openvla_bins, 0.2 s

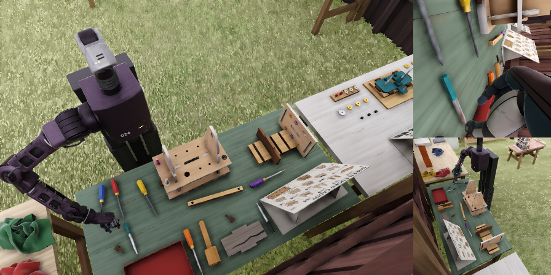R -414 409 1167, 32 86 39, 88 -42 20, 15, tips 13 20 104, 13 59 105, 5 37 62, -8 33 55, -18 33 50. Base. Camera 1300, 1 -50 -87

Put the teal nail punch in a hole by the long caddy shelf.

131 128 132 128 128 128 49 128 128 128 128 128 128 128 128 128 128 128 128 128 128 128 128 128 128
